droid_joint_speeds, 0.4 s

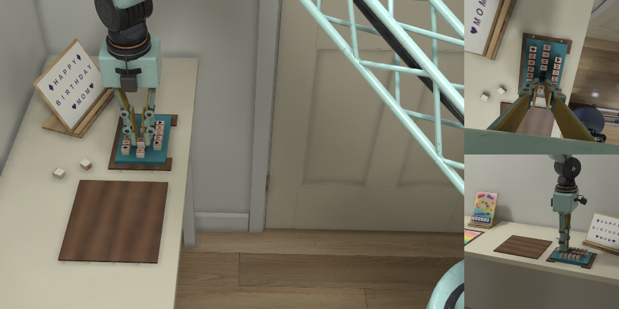R joints 47 59 88 0 33 -137, 626 -633 61, -1 0 -100, -100 -1 1, 17. Torso joints 244. Base. Camera 406 424 1035, 1 -71 -70, -100 -2 1

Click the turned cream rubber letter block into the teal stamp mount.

[0.00, 0.02, -0.01, 0.00, -0.01, 0.00, 0.95, 0.000, 0.000, 0.000, 0.000]
